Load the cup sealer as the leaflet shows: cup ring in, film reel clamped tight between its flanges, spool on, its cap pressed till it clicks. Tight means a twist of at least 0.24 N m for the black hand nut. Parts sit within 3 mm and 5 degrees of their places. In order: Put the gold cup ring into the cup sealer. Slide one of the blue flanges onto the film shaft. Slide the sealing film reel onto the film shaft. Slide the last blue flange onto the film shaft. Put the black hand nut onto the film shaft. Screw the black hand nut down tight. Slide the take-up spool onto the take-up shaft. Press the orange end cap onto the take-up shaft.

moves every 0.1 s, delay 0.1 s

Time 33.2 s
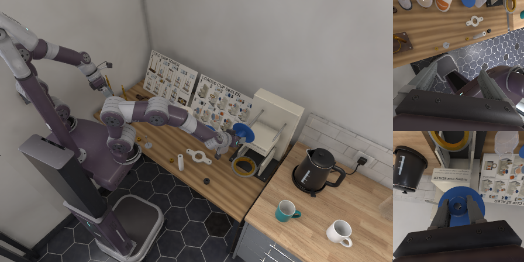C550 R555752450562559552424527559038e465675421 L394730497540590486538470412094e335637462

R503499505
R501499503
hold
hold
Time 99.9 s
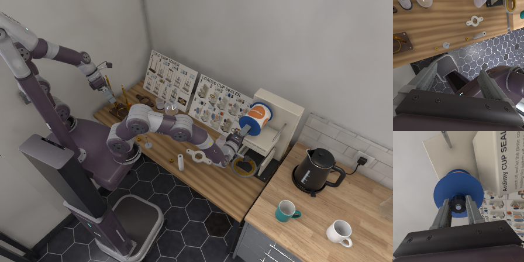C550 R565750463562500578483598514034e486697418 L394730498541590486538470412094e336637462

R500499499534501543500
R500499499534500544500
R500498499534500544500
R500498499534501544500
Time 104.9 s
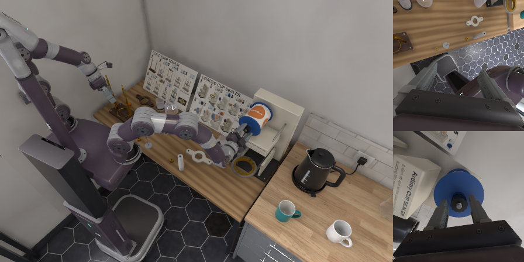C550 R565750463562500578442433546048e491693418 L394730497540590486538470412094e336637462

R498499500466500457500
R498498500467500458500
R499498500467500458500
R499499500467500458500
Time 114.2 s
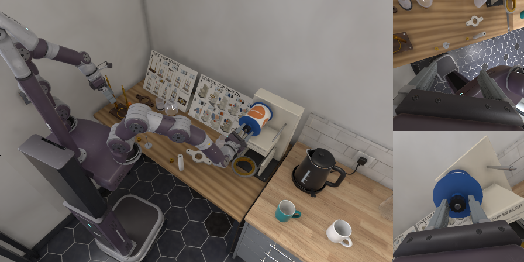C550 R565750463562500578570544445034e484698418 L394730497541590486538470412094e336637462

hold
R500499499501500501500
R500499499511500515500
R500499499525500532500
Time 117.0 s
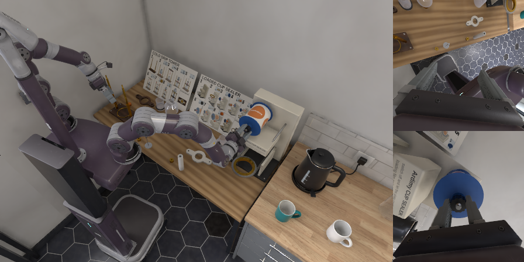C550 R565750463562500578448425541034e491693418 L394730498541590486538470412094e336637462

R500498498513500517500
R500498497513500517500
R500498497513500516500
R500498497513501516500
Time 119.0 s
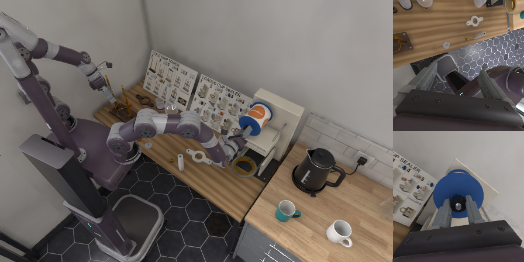C550 R565750463562500579556430456034e493692418 L394730498541590486538470412094e336637462

R500499497508501511500
hold
R499499499499500498500
hold
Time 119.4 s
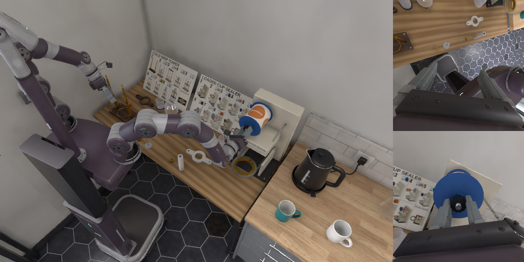C550 R565750463562500578565443449034e494691418 L394730498541590486538470412094e336637462

hold
hold
hold
R498499498499500499518
R498499497
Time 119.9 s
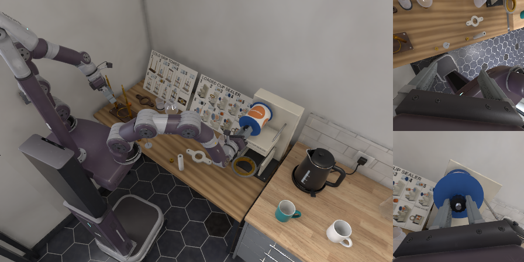C550 R565750463562500579564442449034e494691418 L394730498541590486538470412094e336637462

R497499497
R495498496500500500500
R489498489
R484498482
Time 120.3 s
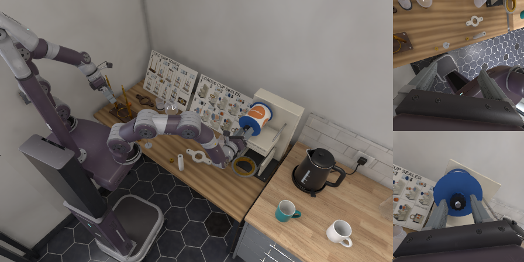C550 R564750461562500579564442450052e493691417 L394730497540590486538470412094e336637462

R481498478
R482498478
R487499486
hold
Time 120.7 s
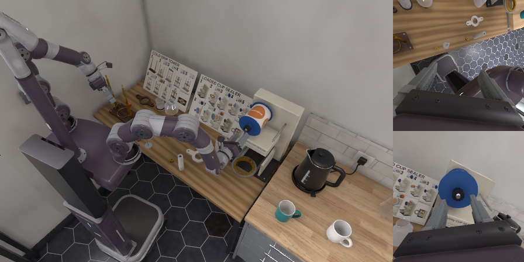C550 R557750453562500578564442449052e491688411 L394730497540590486538470412094e336637462

hold
hold
hold
R493501502499498500508
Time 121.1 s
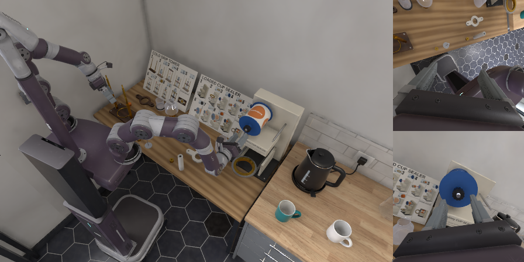C550 R557750452562500579564442450052e491688410 L394730497540590486538470412094e336637462

R486502505498496501500
R474505510495493503500
R463509515493490505500
R454512519492488506500
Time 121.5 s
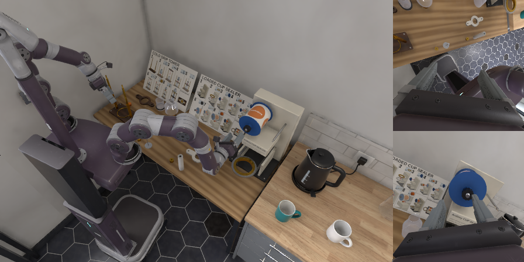C550 R547753456554508584571442460060e489685411 L394730497540590486538470412094e336637462

R447514521490487507500
R444514521490486507500
R444514521490485507500
R444515521490485507500
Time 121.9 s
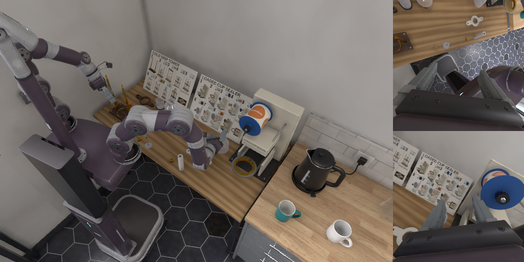C550 R527758464539523589581445479060e486680413 L394730497540590486538470412094e336637462

R444515520490485507500
R443515519490485507500
R444515519490485507500
R443515519489485507500
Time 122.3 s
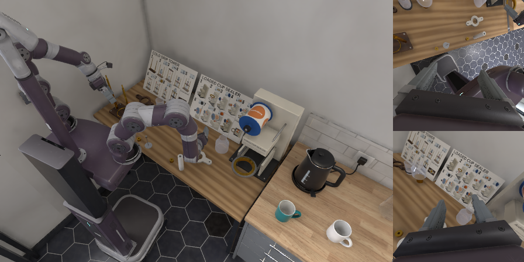C550 R504765472517539590588452504060e483676418 L394730497540590486538470412094e336637462

R443515518489485507500
R443514518490485507500
R443514518490486507500
R443514517490486507500
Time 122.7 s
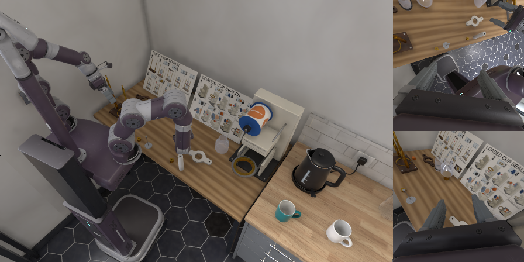C550 R481772480495553585588463529060e480673427 L394730497540590486538470412094e336637462

R443514517489485507500
R444514516489485507500
R444514516490486507500
R444514515490486508500
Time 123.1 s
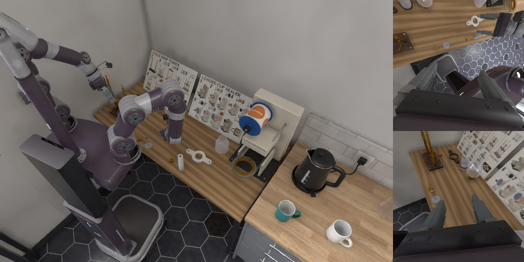C550 R454779488470564570582480553060e475673447 L394730497540590486538470412094e335637462

R446513515490486507500
R450511513491487506500
R457509511492490506500
R469506507494493504500
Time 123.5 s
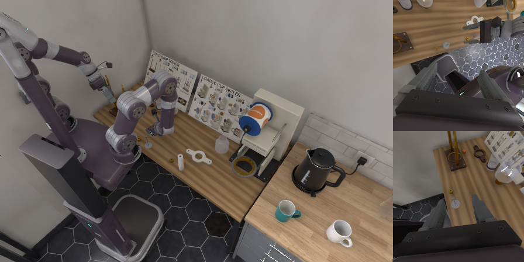C550 R436784494454569556573494568060e468675461 L394730498540590486538470412094e335637462

R481504504497495502500
R492501502
R497500500500499501500
R499499499
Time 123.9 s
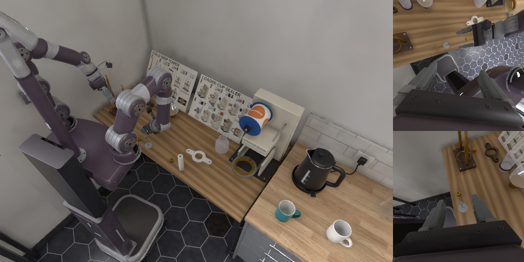C550 R429785496449570550569499572060e462677469 L394730498541590486538470412094e336637462

hold
B500499500
B500493495
B499480487
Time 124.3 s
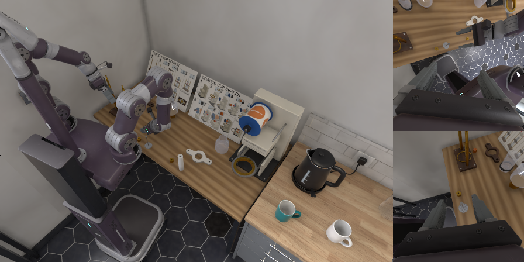C550 R429785496448570550569500572060e462677469 L394730498541590486537470412094e336637462

B497466479
B496455472
B495447467
B495441464
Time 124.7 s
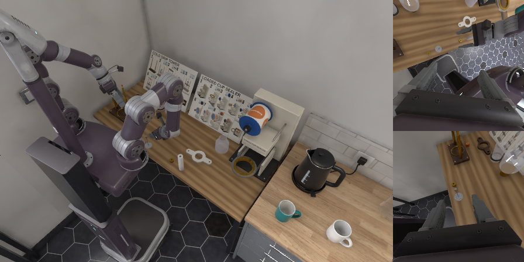C550 R450786481452569554575500566060e482677451 L415730486539590483530470410094e354637455

B495441463
B495445465
B496452470
B497462476
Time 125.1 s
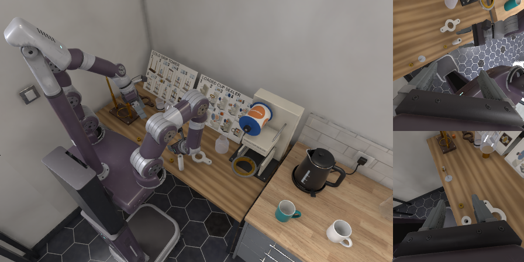C550 R473786462457569558581500559060e498677433 L439730470537591480522470407094e372637447

B498475484
hold
hold
hold
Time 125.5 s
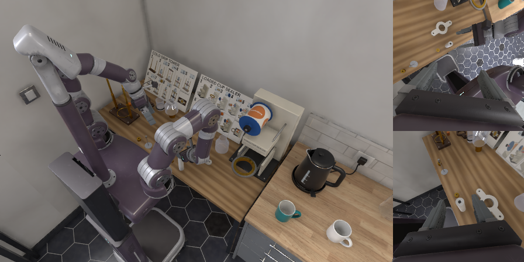C550 R482785453460569560583500556060e508677421 L448730462536591478518470406094e383637441

hold
hold
hold
hold
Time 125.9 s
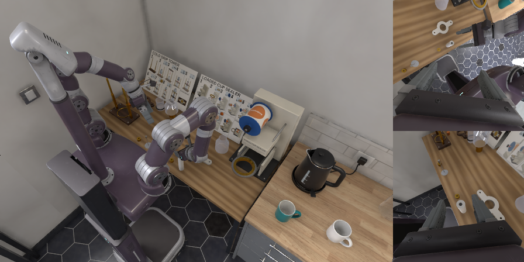C550 R481785455460570560583500556060e508677421 L447730464537590478518470406094e383637441

hold
hold
R496508502
R496519504
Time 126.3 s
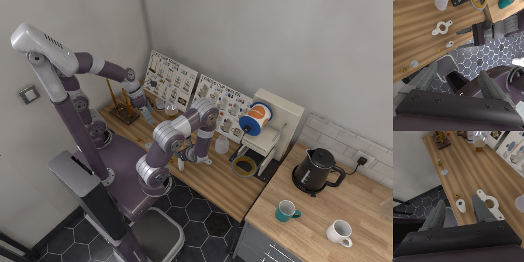C550 R481786454460569560583500556060e508677421 L447730463537590478518470406094e383637441

R495531507500501500500
R494540508
R493538507
R494530506
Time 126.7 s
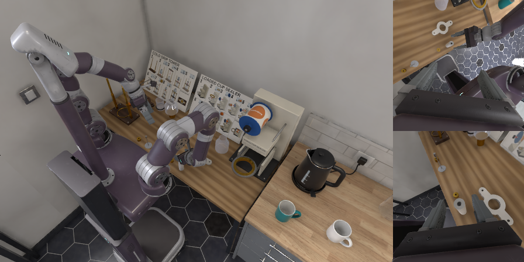C550 R478800458460569560583500556060e510690428 L447730463537590478518470406094e383637441

R495525505
R495522505
R496516503
R498509501
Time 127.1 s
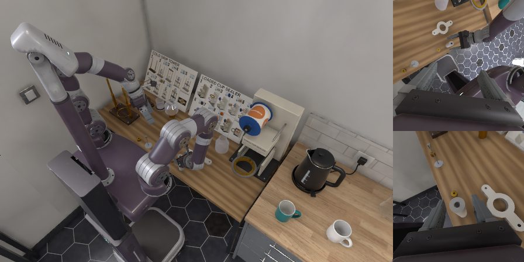C550 R476811460460569560583500556060e509703433 L447730463537590478518470406094e383637441

R499504500
hold
hold
R499499499500500500460
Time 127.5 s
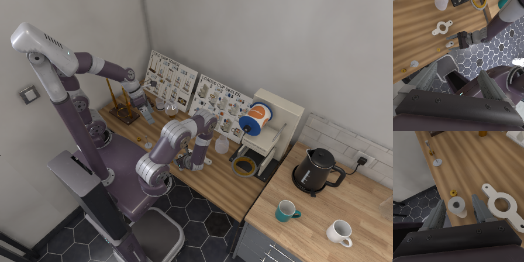C550 R476813461460569560583500555060e509705434 L447730463537590478518470406094e383637441

R499499499500500500460
R500499499500500500460
R500499500500500500483
hold
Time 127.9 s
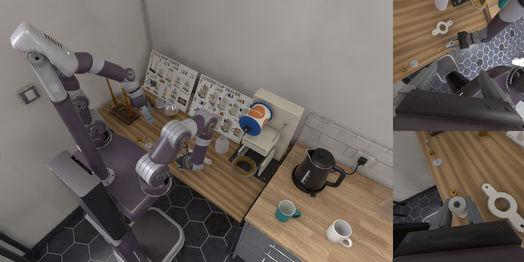C550 R476813461460569560583500555032e509705434 L447730463537590478518470406094e383637441

hold
R499499499
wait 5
R500499498
hold
hold
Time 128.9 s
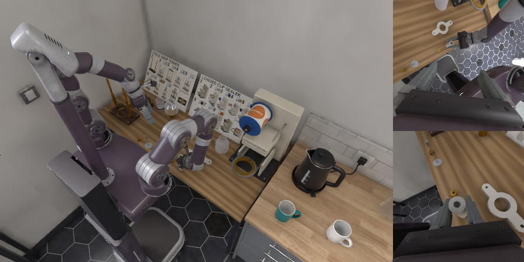C550 R476813460460569560583500555032e509705433 L447730463537590478518470406094e383637441

hold
R499495499
R500488498
R501477496
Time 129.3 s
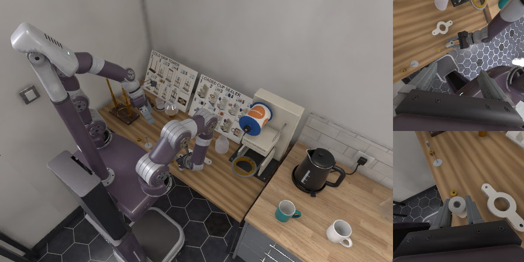C550 R477811460460569560583500555032e509705433 L447730463537590478518470406094e383637441

R502467495
R503460494
R505456493500499499500
R511459490501497496500
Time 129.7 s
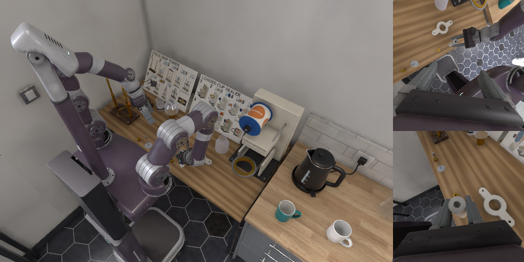C550 R478797458461570560583500555032e509691429 L447730463537590478518470406094e383637441

R519465486501494493500
R531474481501490488500
R541481478502487483500
R547486475502485480500
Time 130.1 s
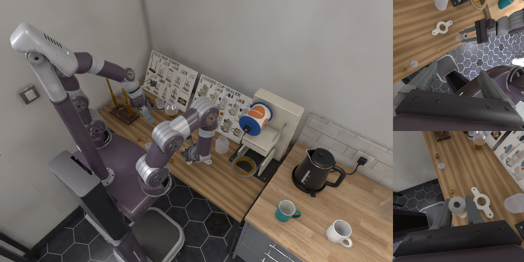C550 R488783451465574557576487564032e508673418 L447730463537590478518470407094e383637441

R550488473502484478500
R552489473501483477500
R552489474501483477500
R552488474502484476500
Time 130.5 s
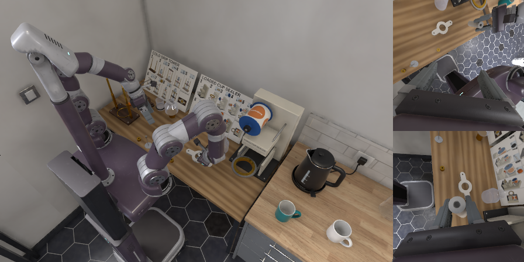C550 R510778440477582553551465578032e510665404 L447730463537590478518470406094e383637441

R552488473502484476500
R553487473501484477500
R552487474501484477500
R552487475502484477500
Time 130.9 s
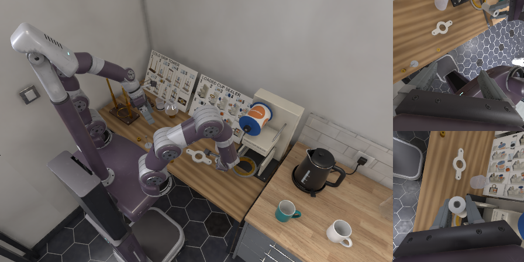C550 R532773429492585551517450585032e510660394 L447730463537590478518470406094e383637441

R553487474502484477500
R553487474502484476500
R552486474502484476500
R552485475502484476500
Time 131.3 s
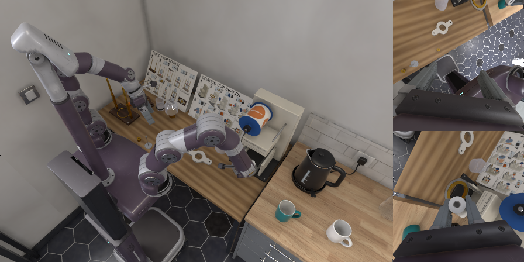C550 R554768418508584554480448583032e512661385 L447730463537590478518470406094e383637441

R552485475502484476500
R552485474502484476500
R551485475502484477500
R546486477502486479500
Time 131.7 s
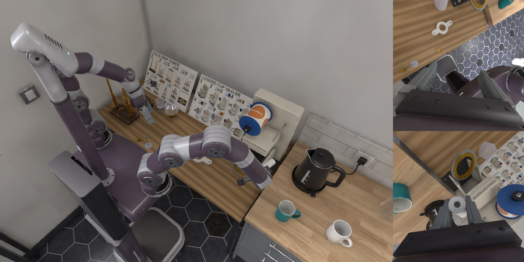C550 R576761407521577560444459572032e517666377 L447730463537590478518470406094e383637441

R540488480502488481500
R529490486501492486500
R517493492501495491500
R507496496501498495500
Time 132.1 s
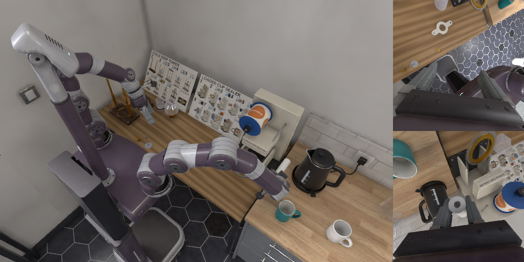C550 R591757400528570566426472561032e522673371 L447730463537590478518470406094e383637441

hold
hold
hold
hold
hold
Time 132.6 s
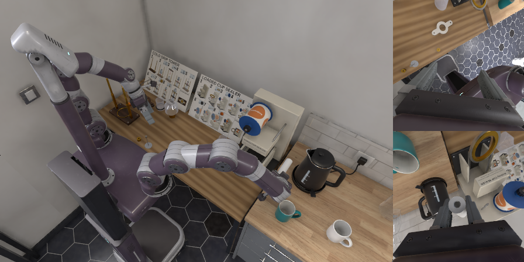C550 R593757399529569566424474560032e523674370 L447730463537590478518470406094e383637441

hold
R498498501
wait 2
R499499500
hold
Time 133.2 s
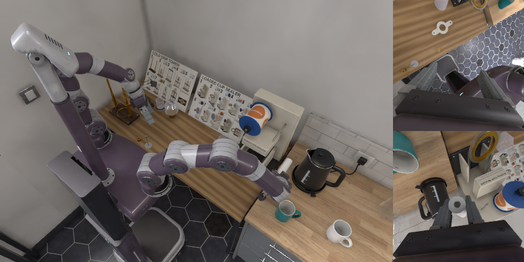C550 R593757399529569566424474560032e523674370 L447730463537590478518470406094e383637441

R497499502
R494499506
R490498513
R484498522
R479498529
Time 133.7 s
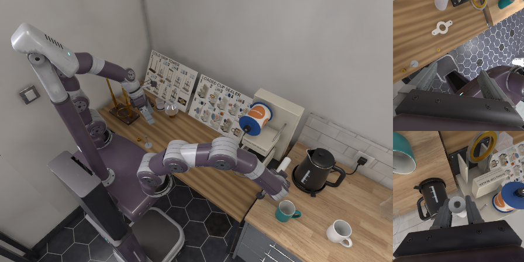C550 R591757402529569566424474560032e522672372 L447730463537590478518470406094e383637441

R475498534
R475499534500499500500
R477499531
R482499525e489495514 Le500500501
